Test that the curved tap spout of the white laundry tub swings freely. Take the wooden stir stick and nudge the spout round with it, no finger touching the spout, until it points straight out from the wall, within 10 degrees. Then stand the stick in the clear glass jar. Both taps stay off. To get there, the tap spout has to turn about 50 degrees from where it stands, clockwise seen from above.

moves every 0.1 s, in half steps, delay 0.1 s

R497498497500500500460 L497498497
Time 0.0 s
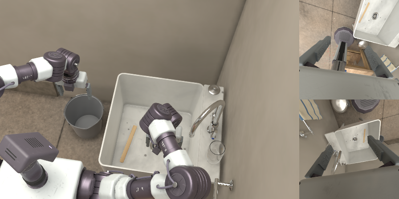C560 R522819384500600500401500515104e532741322 L435816437500600500599500485104e384726392

R495510510504502502460 L485506495
R493530528512504505460 L467518490
R489556550521508511460 L442534482e448502522
R486574569529512514500 L423546477e421510541
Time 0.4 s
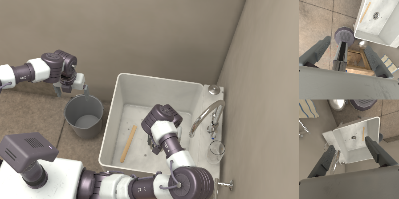C560 R522823387497600505402497517085e534743323 L432818436500600500599500485104e382725392

R485586580534516518500 L409554473e403520551
R487590584536516516500 L407554473e401530554
R488590583536518516500 L415548474e412534549
R490590582536518513500 L432538478e434528534
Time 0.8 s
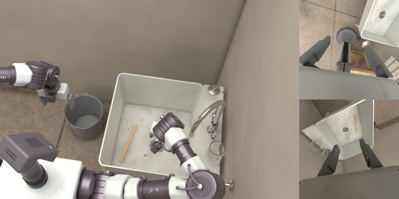C560 R520841403487596527405481524058e548762326 L415829431500600500599500485104e364729401

R492590582536520513500 L456524483
R497588578536522513500 L481510490
R501586577536524513500e525640510
R503586575536524511500e514652506 Le503502503
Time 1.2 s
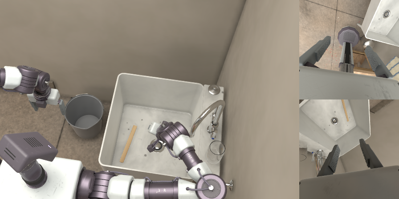C560 R518859420483585550412465531058e557786330 L407833429500600500599500485104e354732405

R504582571534526508500e501652501
R503582570534528508500
R509578564532530506500
R512576559531530505500
